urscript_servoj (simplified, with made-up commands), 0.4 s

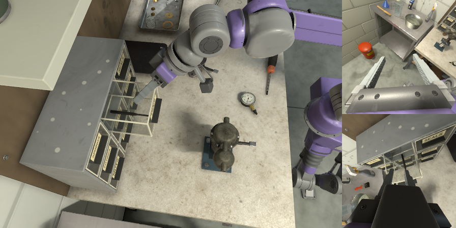R joints 79 19 71 11 50 33, 138 -825 326, 16 -61 -78, -88 28 -39, 30. L joints 10 -22 67 53 68 116, 362 62 355, 42 -67 -62, -71 -67 24, 80. Torso joints 286. Camera 434 -681 836, -44 -11 -89, -15 99 -5
right: servoj([1.3853, 0.3347, 1.2345, 0.1918, 0.8674, 0.5844])
right: rq_move(158)
left: servoj([0.1711, -0.3917, 1.1664, 0.9285, 1.1840, 2.0195])
left: rq_move(0)
set_torso([0.286])

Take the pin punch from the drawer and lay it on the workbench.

right: servoj([1.3655, 0.5343, 1.1644, 0.1084, 1.0235, 0.3972])
